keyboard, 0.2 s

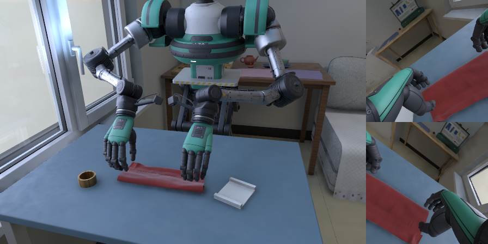R -178 425 711, 6 100 0, -30 2 -95, 40, tips 15 19 125, 21 75 126, 4 75 125, -13 75 122, -27 77 110. L 8 425 656, -7 100 3, 29 -1 96, 43, tips 15 -18 124, 21 -76 126, 4 -76 125, -13 -76 122, -27 -78 109. Base. Camera 478, -1 39 92, 100 3 0

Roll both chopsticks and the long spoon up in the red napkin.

R> a1 f12 s6 z14 thumb 0 -11 0 index 0 11 0 middle 0 12 0 ring 0 12 -1 little 0 11 0 L> a3 f12 s6 j1 z15 thumb 0 11 0 index 0 -12 0 middle 0 -12 0 ring 0 -12 0 little 1 -9 0
